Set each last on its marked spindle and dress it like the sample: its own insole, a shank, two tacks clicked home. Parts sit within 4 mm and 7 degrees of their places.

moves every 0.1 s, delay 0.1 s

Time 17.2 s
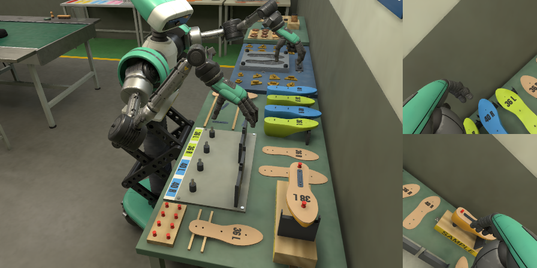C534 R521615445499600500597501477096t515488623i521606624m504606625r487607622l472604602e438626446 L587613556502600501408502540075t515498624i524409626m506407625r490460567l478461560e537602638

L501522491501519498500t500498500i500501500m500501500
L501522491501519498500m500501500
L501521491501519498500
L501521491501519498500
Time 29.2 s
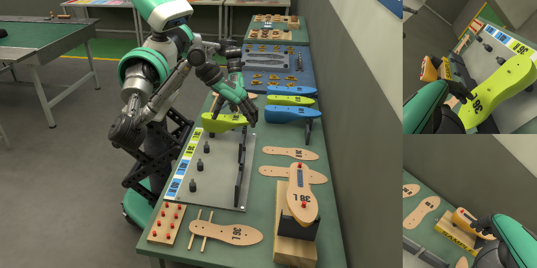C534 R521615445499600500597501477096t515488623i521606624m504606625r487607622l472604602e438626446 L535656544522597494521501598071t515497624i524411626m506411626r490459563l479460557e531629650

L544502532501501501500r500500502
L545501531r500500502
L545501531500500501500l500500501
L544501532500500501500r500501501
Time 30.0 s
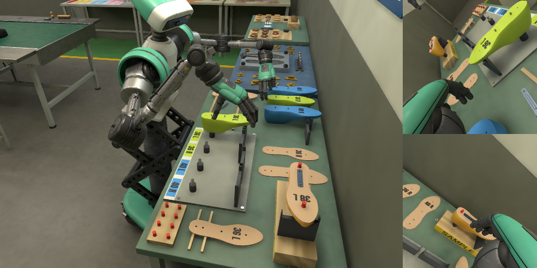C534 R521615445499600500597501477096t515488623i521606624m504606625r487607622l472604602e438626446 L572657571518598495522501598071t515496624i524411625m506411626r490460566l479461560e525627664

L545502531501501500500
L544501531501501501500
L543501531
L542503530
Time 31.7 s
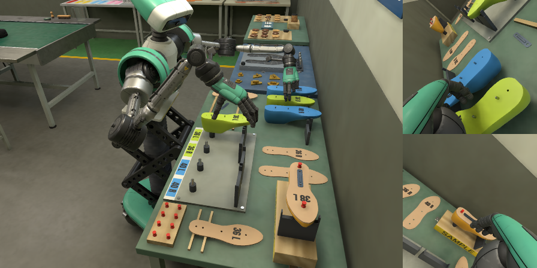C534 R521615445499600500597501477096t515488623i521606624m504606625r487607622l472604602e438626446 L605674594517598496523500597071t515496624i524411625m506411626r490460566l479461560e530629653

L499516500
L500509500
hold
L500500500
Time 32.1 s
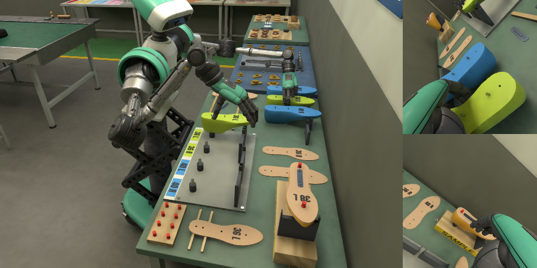C534 R521615445499600500597501477096t515488623i521606624m504606625r487607622l472604602e438626446 L605680594517598496522500598071t515496624i524411625m506411626r490460566l479461560e529631653

Lt500498500i500502500m500503500
Lt500495500i500505500m500505500
hold
Lt500496500i500505500m500500499
Lt500496500i500505500
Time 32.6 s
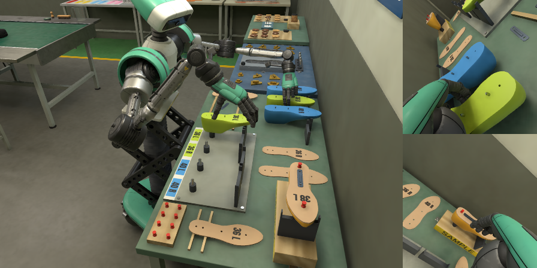C534 R521615445499600500597501477096t515488623i521606624m504606625r487607622l472604602e438626446 L605680594517598496522500597063t515492624i524415625m506414626r490460566l479461560e529631653

Lt500496500i500505500m500499500
Lt500496500i500505500
Lt500496500i499500500
Lt499500500i499500500
Lt500490499i499506499m500506499r500500499l500500499
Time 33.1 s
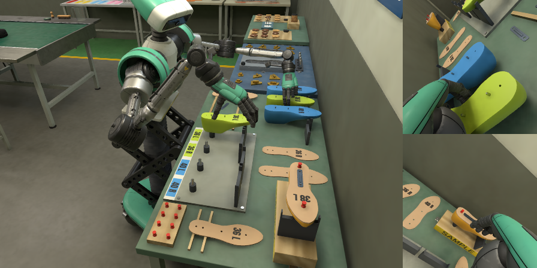C534 R521615445499600500597501477096t515488623i521606624m504606625r487607622l472604602e438626446 L605680594517598496522500598057t515488624i524418625m506414625r490460566l479461560e529631653

Lt501479497i499512499m500511498r500500497l500500497
Lt502471494i499516498m499514497l501500497
Lr500500497
Lt502471494i499517498m499515498r500500497l501499497
L500497500
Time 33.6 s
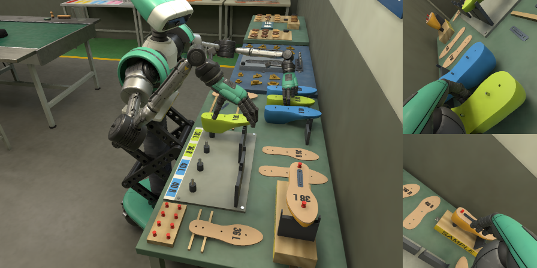C534 R521615445499600500597501477096t515488623i521606624m504606625r487607622l472604602e438626446 L605680594517598496522500598053t515486624i524420625m506416625r490460562l479461556e529631653

L500489500r500500497l500500498
L500477500m500514497r500500497l500500498
L499461499500500500500
L496450497
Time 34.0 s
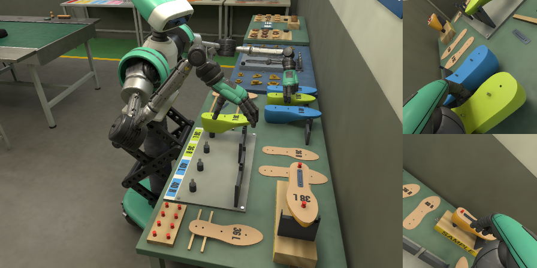C534 R521615445499600500597501477096t515488623i521606624m504606625r487607622l472604602e438626446 L605673594517599496522500597053t515487624i524420626m507416625r491460559l479460553e530628653

L491448492t502470493r500499498l500499498
L486454487
L479462481e499488507
L472470474i498516497r499498499l500499499e498491508
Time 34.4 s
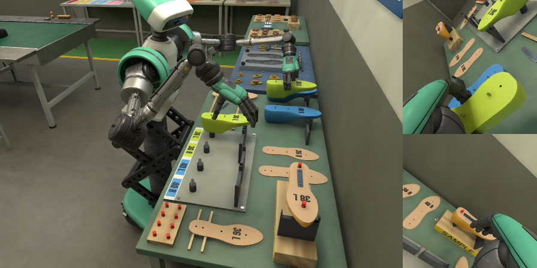C534 R521615445499600500597501477096t515488623i521606624m504606625r487607622l472604602e438626446 L601656590517598496522500597053t515486624i524420626m507416625r491460557l479459552e530624655

L466479468e498496507
L461486464e498501504
L459489462500500500500e499500501
L458489461e501499498
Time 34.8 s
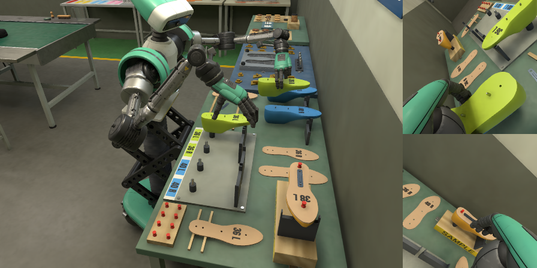C534 R521615445499600500597501477096t515488623i521606624m504606625r487607622l472604602e438626446 L584647575517598496522500598053t515486624i524420626m507416625r490458556l478459551e530622658

L457490461e503500494
L458491461e505500490
L458490460e506498486
L458491460e507497483
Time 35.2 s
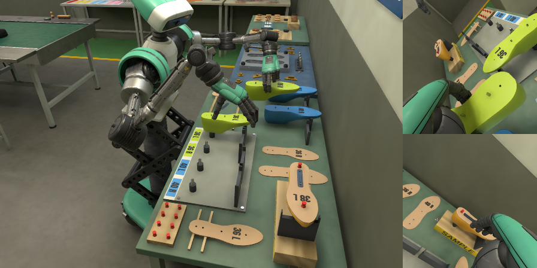C534 R521615445499600500597501477096t515488623i521606624m504606625r487607622l472604602e438626446 L567644558517598497522500598053t515486624i524420626m507416625r490458556l478459551e531621654

L457490460e508496480
L457491461e509496476
L458490461e509495473
L458490461e508493469
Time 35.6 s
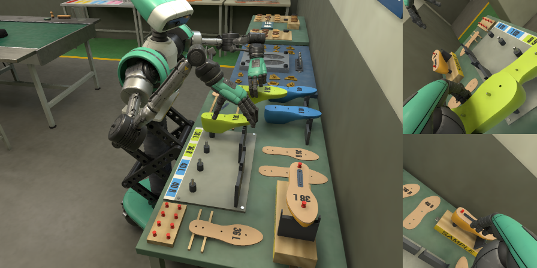C534 R521615445499600500597501477096t515488623i521606624m504606625r487607622l472604602e438626446 L549641541517599496522500597053t515486624i524420626m507416625r490458556l478459551e535620644

L458490461e507492466
L458490461e506491464
L458490461e504491461
L458491461e502490460
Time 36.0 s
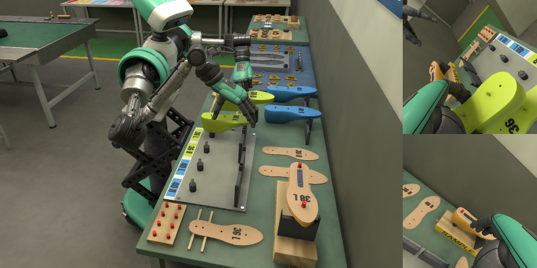C534 R521615445499600500597501477096t515488623i521606624m504606625r487607622l472604602e438626446 L532638524517599496522500597053t515486624i524420626m507416625r490458556l478459551e538616628

L461496463e499492461
L464503467e497496464
L471513474e496502473
L478525481e496509481
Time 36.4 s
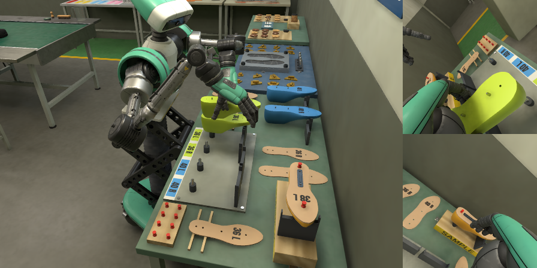C534 R521615445499600500597501477096t515488623i521606624m504606625r487607622l472604602e438626446 L517640510517599497523500597053t515486624i524420626m507416625r490458556l478459551e537614613

L488535488e497516492
L494541495e498520499
L497536499e498518503
L499526500e499513503
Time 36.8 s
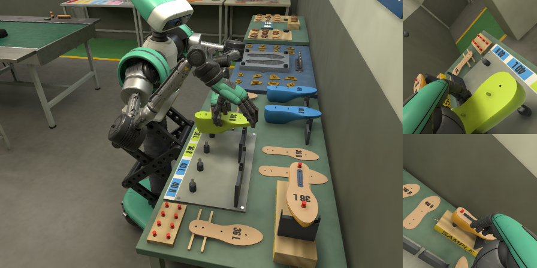C534 R521615445499600500597501477096t515488623i521606624m504606625r487607622l472604602e438626446 L513656506516599496522500597053t515486624i524420626m507416625r490458556l478459551e536621611

L499512500
hold
hold
hold
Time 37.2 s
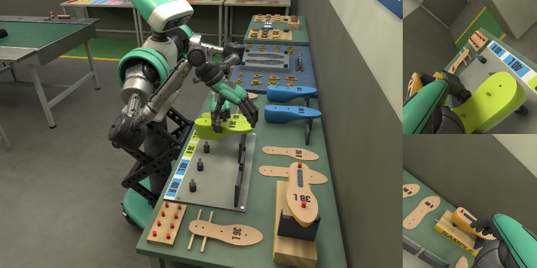C534 R521615445499600500597501477096t515488623i521606624m504606625r487607622l472604602e438626446 L513660506516599496523500597053t515486624i524420626m507416625r490458556l478459551e536623612

L499501501
L499504500500501501500
L499508500
L499511500
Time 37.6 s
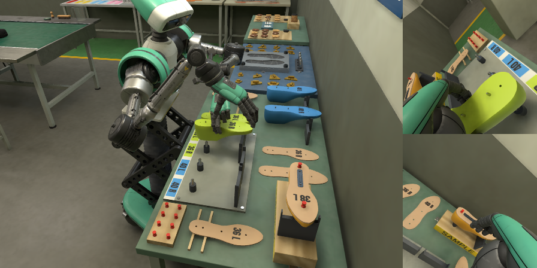C534 R521615445499600500597501477096t515488623i521606624m504606625r487607622l472604602e438626446 L513661506516599496523500597053t515486624i524420626m507416625r490458556l478459551e536624612

L499513500
L499513501
L500512501
L500511500
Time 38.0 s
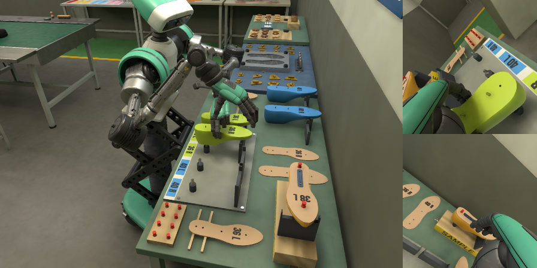C534 R521615445499600500597501477096t515488623i521606624m504606625r487607622l472604602e438626446 L513668506516599496523500597053t515486624i524420626m507416625r490458556l478459551e535628612

L499507500
hold
hold
hold
L500499501t500485498i500508499m499507499
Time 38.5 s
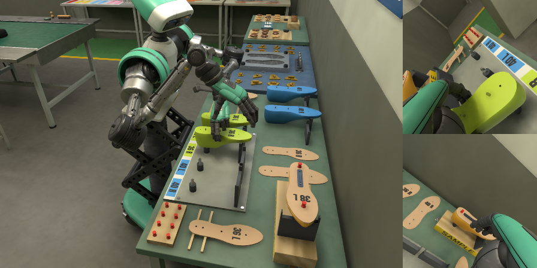C534 R521615445499600500597501477096t515488623i521606624m504606625r487607622l472604602e438626446 L513670506515599496523500597054t515487624i524420626m506416625r490458556l478459551e535629612

Lt500499500i500500501m500501500
L500498500t500501500i500499500m500499500
L501497500t500501500i500499500m500498500
L500489500t500501500i500498500m500498500
L500479501t500501500i500498500m500498500
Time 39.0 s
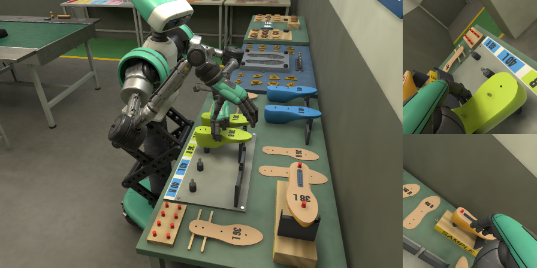C534 R521615445499600500597501477096t515488623i521606624m504606625r487607622l472604602e438626446 L513669506515599496523500597058t515489625i524418626m506414625r490458556l478459551e535628612

L501466501t500508500i500493500m500493500r500501502l500501502
L503459503t500511500i500490500m500490500r500502506l501502505e504478500
L508461510t500508500m500493500l500501504
L516470519m500499500
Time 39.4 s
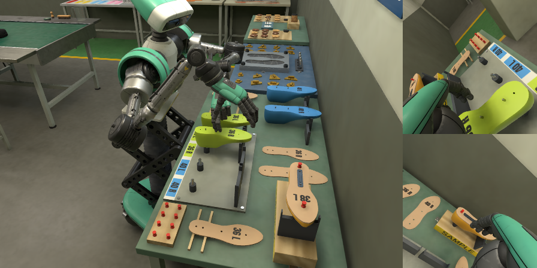C534 R521615445499600500597501477096t515488623i521606624m504606625r487607622l472604602e438626446 L514655507516599496523501597075t515498625i524409626m506406626r490460560l478460554e536622612

L525483529m500503500r500500502l500500502
L531494535r500500502
L534501539m500501500r500500502
L536504541r500500502l500500502
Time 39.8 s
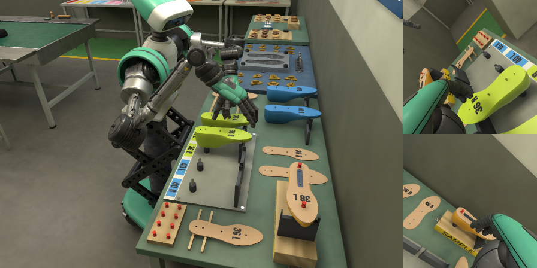C534 R521615445499600500597501477096t515488623i521606624m504606625r487607622l472604602e438626446 L526649522516599495523501597077t515499625i524407626m506407626r490460563l478460557e537620628

L536504541r500500502
L536504541r500500502e493501541
L536503541l501500501
L536503541
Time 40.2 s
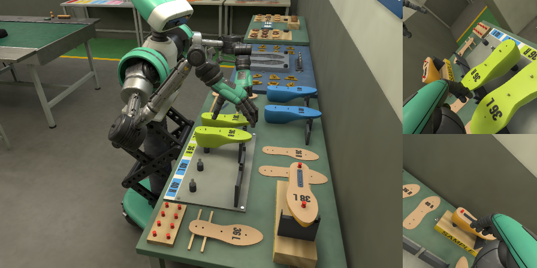C534 R521615445499600500597501477096t515488623i521606624m504606625r487607622l472604602e438626446 L542651539516599495523501597077t515499625i524407626m506407626r490460566l478460559e534622646

L536504541
L537504541l500501501
L537504541
L536503541
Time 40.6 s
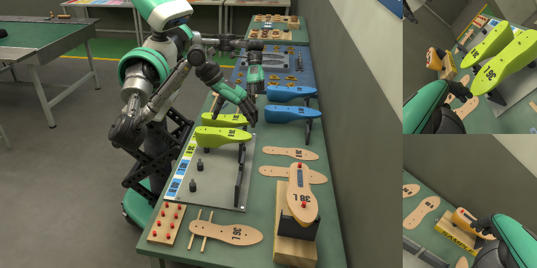C534 R521615445499600500597501477096t515488623i521606624m504606625r487607622l472604602e438626446 L555652554516599495523501597077t515499625i524407626m506407626r490460566l479461559e530623655

L536503542e490497520
L536503541e491496517
L536504541
L536504541
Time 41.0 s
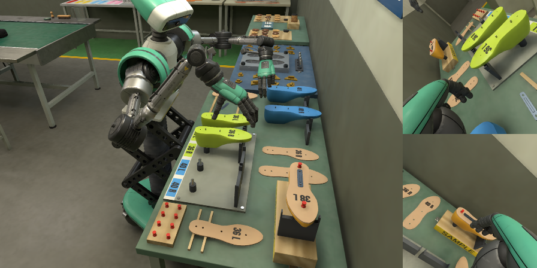C534 R521615445499600500597501477096t515488623i521606624m504606625r487607622l472604602e438626446 L572654574516599496523501597077t515499625i524407626m506407626r490460566l478461560e525622665

L536504541
L537503541
L536504541
L536503541
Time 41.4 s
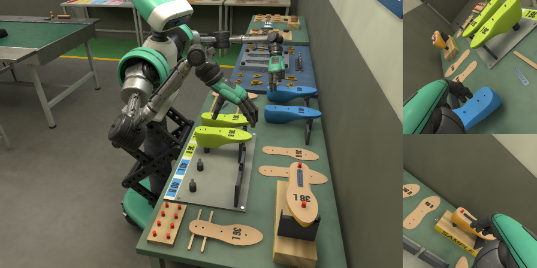C534 R521615445499600500597501477096t515488623i521606624m504606625r487607622l472604602e438626446 L587656592516599496523501597077t515499625i524407626m506407626r490460566l478461560e524623667

L536503541e505494494
L536503540500500499500
L536504540
L535506538
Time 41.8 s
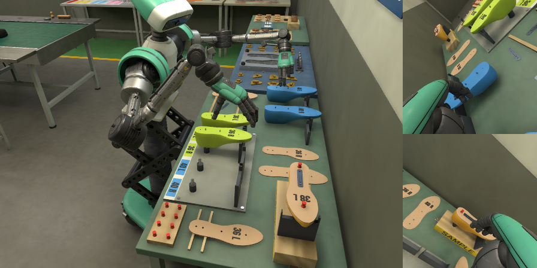C534 R521615445499600500597501477096t515488623i521606624m504606625r487607622l472604602e438626446 L602657609516599495523501597077t515499625i524407626m506407626r490460566l478461560e527621663

L529514533
L522521525
L513524514
L506521506
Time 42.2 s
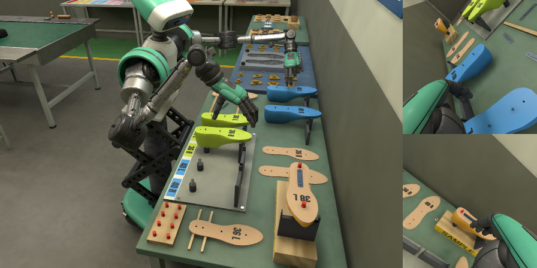C534 R521615445499600500597501477096t515488623i521606624m504606625r487607622l472604602e438626446 L611664620516599495523501597077t515499625i524407626m506407626r490460566l478461560e531620655

L501513502
hold
hold
hold
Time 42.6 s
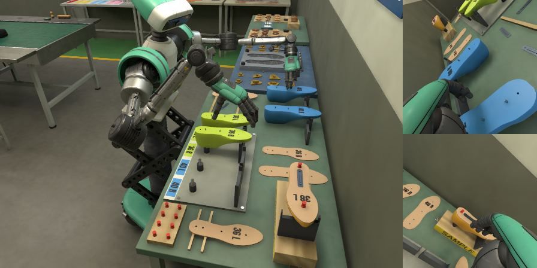C534 R521615445499600500597501477096t515488623i521606624m504606625r487607622l472604602e438626446 L612668621517599496523500597077t515499625i524407626m506407626r490460566l478461560e532622653

L500508499
L500516498
L500520498
L500520499
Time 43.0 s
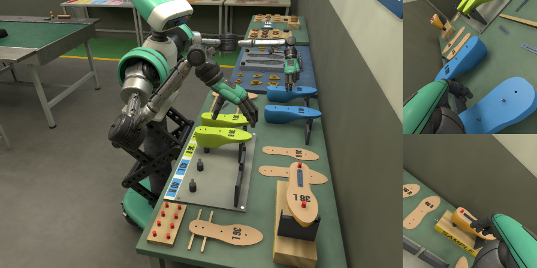C534 R521615445499600500597501477096t515488623i521606624m504606625r487607622l472604602e438626446 L612674620516599496523500597077t515499625i524407626m506407626r490460566l478461560e532624652

L500519500
L500516500
L499509500
L499503500
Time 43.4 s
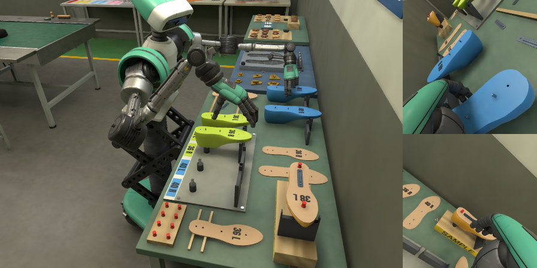C534 R521615445499600500597501477096t515488623i521606624m504606625r487607622l472604602e438626446 L612681620516599496523500597077t515499625i524407626m506407626r490460566l478461560e532626651

hold
Lt500498500m500503500
Lt500496500i500502500m500505500
hold
Lt500496500m500505500
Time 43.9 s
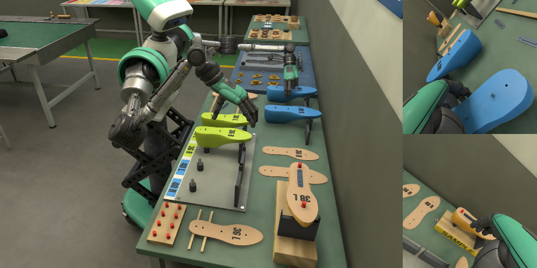C534 R521615445499600500597501477096t515488623i521606624m504606625r487607622l472604602e438626446 L612681620517599496523500597074t515498625i524408626m506410626r490460566l478461560e531626651

Lt500496500i500502500m500505500
Lt500496500m500505500
Lt500501500i500502500m500505500
Lm500500499
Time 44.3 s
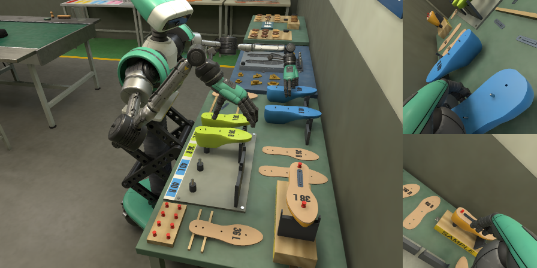C534 R521615445499600500597501477096t515488623i521606624m504606625r487607622l472604602e438626446 L612680620517599496523500597067t515495625i524411626m506416626r490460566l478461560e531626651

Li500502500
hold
Li500502499
hold
Li500503500
Li500505500m500500501
Li500505500
Li500505500
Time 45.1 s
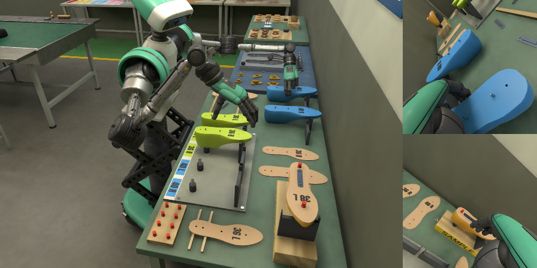C534 R521615445499600500597501477096t515488623i521606624m504606625r487607622l472604602e438626446 L612680620517599496523500597066t515496625i524416625m506414625r490460566l478461560e531626651

Lt500499500i500501500m500501500
Lt500488500i499505500m500506499r500500499l501499499
Lt501477498i499511499m500511498r500500497l501500497
Lt501470496i499515498m499514497l501500497
Lr500500497l501500497
Lt501470496i499517498m499516497r500500497l501499497
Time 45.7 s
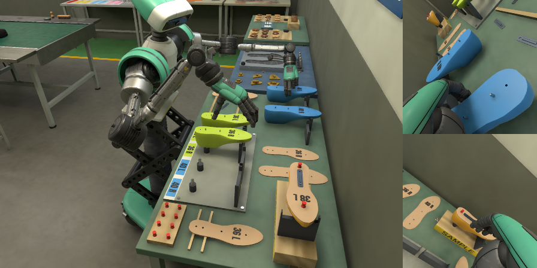C534 R521615445499600500597501477096t515488623i521606624m504606625r487607622l472604602e438626446 L612681620517599496523500597059t516492625i524419625m506416625r490460563l479461557e531626651

L500498500
L501492500r500500497l500500498
L501483500t501470495r500499497l500500498
L500469499e500487508
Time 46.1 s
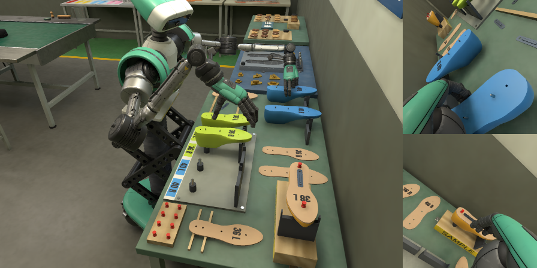C534 R521615445499600500597501477096t515488623i521606624m504606625r487607622l472604602e438626446 L612680620516599496523500597059t516493625i524420626m506417625r490460560l479460554e532626651

L498457500e500483510
L498451500r500499498l500499498e500481507
L499450500e501481503
L500453500e501481499
